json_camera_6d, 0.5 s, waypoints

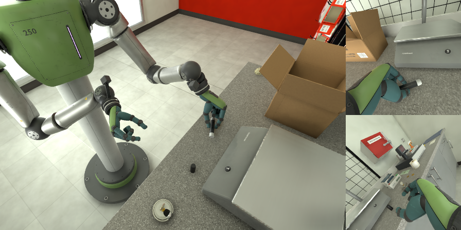R -110 57 619, 93 37 -6, -32 70 -64, 21, tips 15 22 124, 15 72 125, 6 43 75, -10 40 66, -21 39 60. L 156 39 718, -5 92 39, -99 -11 13, 5, tips 16 -31 125, 16 -58 126, 6 -45 62, -10 -43 56, -22 -41 51. Camera 597, -2 -68 -74
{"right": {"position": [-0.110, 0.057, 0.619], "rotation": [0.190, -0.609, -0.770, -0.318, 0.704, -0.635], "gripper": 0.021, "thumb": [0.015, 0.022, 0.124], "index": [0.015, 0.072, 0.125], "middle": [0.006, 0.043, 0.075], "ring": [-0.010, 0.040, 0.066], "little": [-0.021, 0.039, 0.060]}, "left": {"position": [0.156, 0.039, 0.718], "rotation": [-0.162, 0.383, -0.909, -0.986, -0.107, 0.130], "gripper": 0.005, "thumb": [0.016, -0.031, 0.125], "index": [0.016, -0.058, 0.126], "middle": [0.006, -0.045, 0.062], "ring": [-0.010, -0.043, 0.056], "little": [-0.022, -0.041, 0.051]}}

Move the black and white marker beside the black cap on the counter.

{"right": {"position": [-0.110, 0.057, 0.619], "rotation": [0.190, -0.609, -0.770, -0.319, 0.704, -0.635], "gripper": 0.021, "thumb": [0.015, 0.022, 0.124], "index": [0.015, 0.072, 0.125], "middle": [0.006, 0.043, 0.075], "ring": [-0.010, 0.040, 0.067], "little": [-0.021, 0.040, 0.060]}, "left": {"position": [0.130, 0.053, 0.706], "rotation": [-0.479, 0.295, -0.827, -0.855, -0.369, 0.364], "gripper": 0.000, "thumb": [0.018, -0.049, 0.119], "index": [0.019, -0.040, 0.119], "middle": [0.006, -0.045, 0.062], "ring": [-0.010, -0.042, 0.056], "little": [-0.021, -0.041, 0.051]}}
